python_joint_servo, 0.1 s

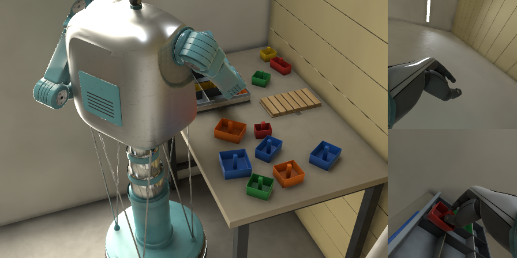R joints 44 2 -58 84 38 -52 6, 459 147 108, 1 27 -96, 57 79 23, 1, tips 16 36 124, 16 59 126, 6 45 62. L joints -48 -2 12 139 -6 35 17, 305 269 291, 99 -1 -10, -10 0 -99, 11, tips 15 -29 124, 15 -65 125, 6 -44 74. Torso joints 357. Base. Camera -899 -946 1107, 62 48 -62, 59 -81 -3
right.servo_j([0.770, 0.034, -1.008, 1.458, 0.669, -0.911, 0.101])
right.gripper.move(0.001)
right.move_thumb(0.016, 0.036, 0.124)
right.move_index(0.016, 0.059, 0.126)
right.move_middle(0.006, 0.045, 0.062)
left.servo_j([-0.832, -0.035, 0.212, 2.429, -0.106, 0.619, 0.302])
left.gripper.move(0.011)
left.move_thumb(0.015, -0.029, 0.124)
left.move_index(0.015, -0.065, 0.125)
left.move_middle(0.006, -0.044, 0.074)
torso.move(0.357)
base.move(0.000, 0.000, 0.000)

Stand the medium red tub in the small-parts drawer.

right.servo_j([0.800, -0.012, -1.037, 1.417, 0.612, -0.971, 0.129])
right.gripper.move(0.000)
right.move_thumb(0.017, 0.045, 0.121)
right.move_index(0.017, 0.050, 0.123)
